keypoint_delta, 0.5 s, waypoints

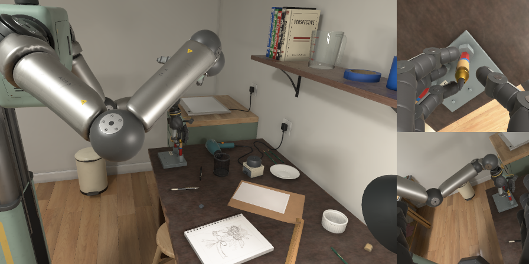R -49 166 945, -35 25 90, 89 38 24, 126, tips 0 -75 145, 23 74 147, 0 74 147, -23 74 147. L -77 624 1371, 17 99 -1, -46 7 -89, 33, tips 0 24 144, 23 -13 145, 0 -26 147, -23 -10 144. Base. Camera 1520, 1 38 92, 100 -3 0

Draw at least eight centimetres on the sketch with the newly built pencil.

R499500499500499500501499500 L441539495626456509595445509t500501500i500490502m500502500r500487503 B500500500
